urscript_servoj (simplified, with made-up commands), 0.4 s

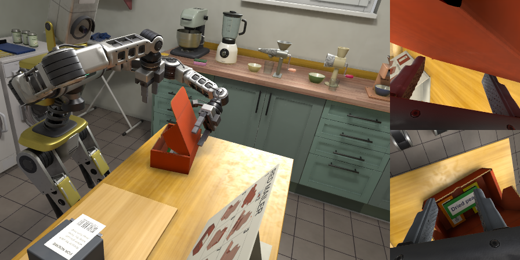R joints 121 27 -95 97 -51 83 80, 378 -21 249, -10 26 -96, 17 96 24, 50. L joints 88 20 -100 46 -26 74 -5, 561 29 96, -19 -81 -55, 20 52 -83, 80. Torso joints 379. Base. Camera 773 -940 648, -20 86 -47, 96 28 10
right: servoj([2.1042, 0.4656, -1.6532, 1.6932, -0.8986, 1.4571, 1.3906])
right: rq_move(138)
left: servoj([1.5283, 0.3453, -1.7522, 0.8043, -0.4553, 1.2913, -0.0927])
left: rq_move(71)
set_torso([0.379])
set_base([0.000, 0.000, 0.0000])

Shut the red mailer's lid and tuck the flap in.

right: servoj([2.0251, 0.1832, -1.6386, 1.1100, -0.7928, 1.6112, 1.3053])
set_base([0.000, 0.000, -0.0003])
